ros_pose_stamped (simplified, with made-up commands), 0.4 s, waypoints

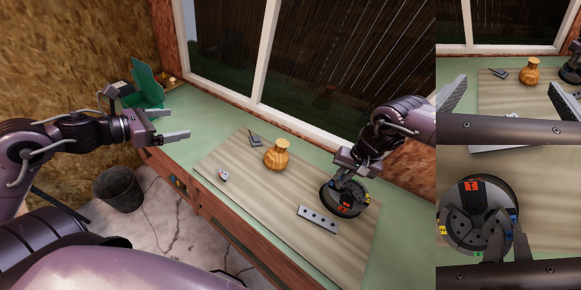R 578 -253 122, 0 0 -100, 20 98 0, 11. L 421 271 337, 79 -53 -31, -55 -84 4, 110. Base. Camera 129 29 638, 63 25 -74, 37 -93 0
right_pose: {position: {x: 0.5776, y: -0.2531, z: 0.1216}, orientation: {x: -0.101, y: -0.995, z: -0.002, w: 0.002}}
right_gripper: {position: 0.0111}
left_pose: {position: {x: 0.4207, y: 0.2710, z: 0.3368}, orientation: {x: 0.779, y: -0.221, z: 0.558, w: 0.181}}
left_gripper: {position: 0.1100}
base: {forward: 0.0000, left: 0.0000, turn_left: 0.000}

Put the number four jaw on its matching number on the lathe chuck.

right_pose: {position: {x: 0.5773, y: -0.2551, z: 0.1135}, orientation: {x: -0.100, y: -0.995, z: -0.002, w: 0.001}}
right_gripper: {position: 0.0003}
left_pose: {position: {x: 0.4214, y: 0.2712, z: 0.3367}, orientation: {x: 0.779, y: -0.221, z: 0.558, w: 0.181}}
base: {forward: 0.0003, left: 0.0006, turn_left: 0.000}
